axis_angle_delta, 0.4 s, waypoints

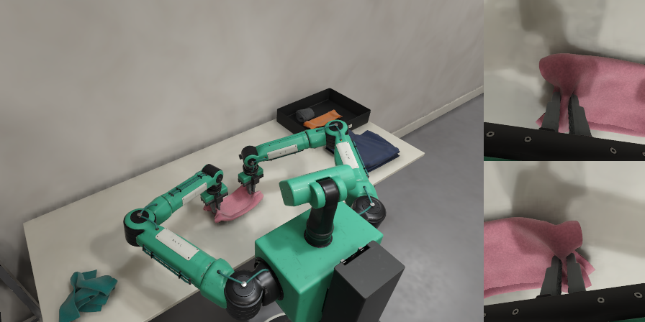R 584 -127 904, -1 0 -100, 4 -100 0, 9. L 581 65 905, 1 0 -100, 4 -100 0, 12. Base. Camera -335 492 2039, 64 -40 -65, -55 -83 -3

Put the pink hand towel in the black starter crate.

right position: 7.9 -0.4 13.4; rotation: -0.04 -0.04 -1.00 2.3; gripper: 0.0
left position: 8.0 0.4 13.5; rotation: 0.22 0.11 -0.97 1.5; gripper: 0.7
base: 0.0 0.0 0.0
